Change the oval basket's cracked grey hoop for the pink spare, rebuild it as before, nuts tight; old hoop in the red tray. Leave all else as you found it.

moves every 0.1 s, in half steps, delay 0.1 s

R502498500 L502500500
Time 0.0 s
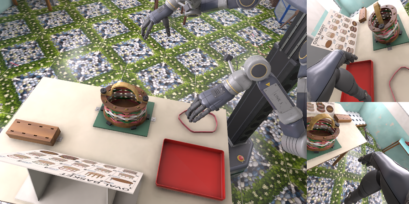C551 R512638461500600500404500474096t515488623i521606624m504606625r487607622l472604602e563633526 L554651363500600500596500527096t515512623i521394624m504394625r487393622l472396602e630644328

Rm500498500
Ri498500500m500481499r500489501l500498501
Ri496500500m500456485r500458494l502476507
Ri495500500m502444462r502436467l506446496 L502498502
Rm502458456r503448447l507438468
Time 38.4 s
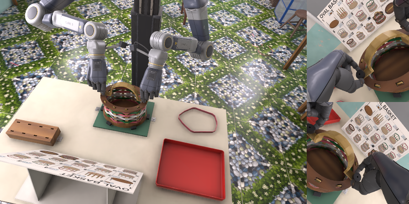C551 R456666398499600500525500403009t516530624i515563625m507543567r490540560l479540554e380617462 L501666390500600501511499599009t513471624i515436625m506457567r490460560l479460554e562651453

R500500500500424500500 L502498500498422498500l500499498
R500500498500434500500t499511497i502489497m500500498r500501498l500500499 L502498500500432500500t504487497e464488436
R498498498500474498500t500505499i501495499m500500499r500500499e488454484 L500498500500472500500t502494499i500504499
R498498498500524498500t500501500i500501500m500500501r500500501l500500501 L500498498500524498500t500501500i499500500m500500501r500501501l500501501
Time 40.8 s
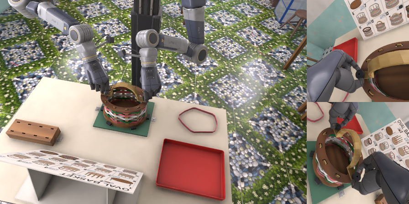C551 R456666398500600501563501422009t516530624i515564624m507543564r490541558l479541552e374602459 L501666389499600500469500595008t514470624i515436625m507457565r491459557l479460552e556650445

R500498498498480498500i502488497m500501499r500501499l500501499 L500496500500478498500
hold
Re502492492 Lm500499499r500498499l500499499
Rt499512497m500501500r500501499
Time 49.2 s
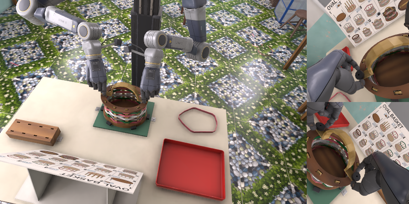C551 R456666398501600500508500400015t515527624i516568625m507545563r490543556l478542551e386624460 L501666389500600500528500596015t514474624i515432625m507456564r490458556l478459551e569649454

R500500500500588502500i500501500m500499506r500499504l500499503 L504500500502588500500m499501507r500501507l501502506
R500500500500588502500t500501500m499499511r501498510l501497508e590552454 L504502500502586500500t501498500i501502500m499500507r500501508l501502507
R502500504502588502500t500507499i500497500m499500507r500498507l501499506 L504500502500586500500t501493499i501507499m500500503r500500505l501501504
R502500506502572502500t500505500i499498501m500500505r500499505l501499505 L502498500500572502500t500496500i500504500m500499503r500500503l500500503
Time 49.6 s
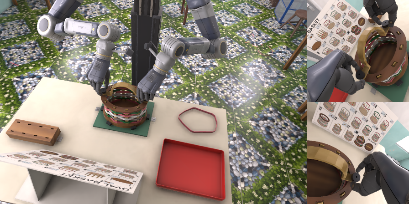C551 R456666397501600499445500417015t515526624i516568625m506543571r490541563l478539557e404636451 L501666389501600500581499559014t515474624i516432625m506457572r490460564l479461558e584638444

R500500504500538502500m500500502 L500496500500538502500i499501500
Rt501498500i500497500 Li500503499
R498500502500500500500t501503499i501496499 Lt500494499i501508498m500500498r500500498l500500498
R498500502500482500500t501509498i501491498m500500497r500500498l500500498e482490502 L500500502500482500500t501488497i502513496m500500497r500500497l501500497
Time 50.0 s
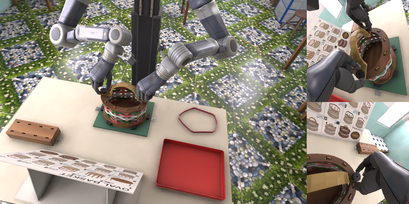C551 R456666397500600500426500433012t515528624i515566625m506543574r490540566l479539560e410638449 L501666389500600500593500537011t515472624i515435625m506456574r490460566l478461560e586635441

R500498502500448500500t501514496i502488496r500500497 L500500502500450500500m500500497
R500498502500422500500m500500497l501500497e422468534 L500498502500424500500t502487496i502513496m500500497r500500497l501499497
R500498502500414500500t501514496i502488496m500500497r500500497l501501497 L500498502500412498500m500500497r500500497
R500498502500412500500m500500497r500500497e410444540 L500498502500410498500i501512497m500500497l500500498
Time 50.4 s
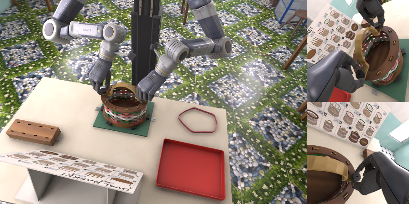C551 R456666397500600500452500412009t515530624i516564625m506543571r490540563l479539557e400634453 L501666389500600500576500565009t514470624i516436625m506456570r490460563l479461556e582641447

R500498502500412500500m500500497l500500498 L498498500500412500500m500500497r500500497l500500498
R500498502500412498500m500500497r500500497l500500498e422420530 L500498500500412500500
R500500502500414498500 L500500502500414498500m500500497r500499497l500499498
R500500502500416498500m500500497r500501497l500501498 L500500502500416498500e446504456
